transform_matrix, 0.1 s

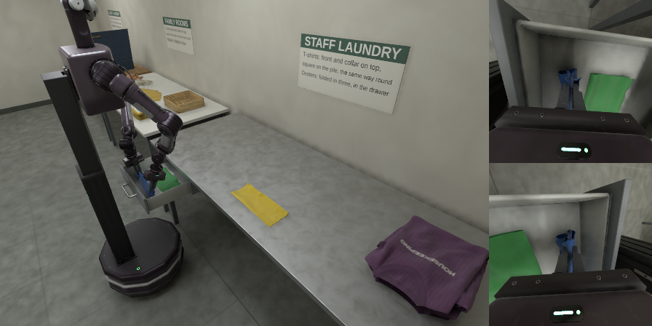R 132 -127 728, -41 1 -91, -91 -3 41, 7. L 139 103 729, 11 0 -99, 99 3 11, 6. Base. Camera -159 -1478 1693, 49 69 -54, 80 -59 -4
right matrix: 0.020 -0.911 -0.411 0.132 -1.000 -0.025 0.008 -0.127 -0.017 0.411 -0.911 0.728; gripper: 0.007
left matrix: -0.025 0.993 0.113 0.139 1.000 0.025 -0.004 0.103 -0.007 0.113 -0.994 0.729; gripper: 0.006
base: 0.000 0.000 0.000

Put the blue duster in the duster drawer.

right matrix: 0.019 -0.884 -0.467 0.130 -1.000 -0.023 0.002 -0.127 -0.012 0.467 -0.884 0.725
left matrix: -0.024 0.990 0.137 0.140 1.000 0.024 0.000 0.103 -0.003 0.137 -0.991 0.726
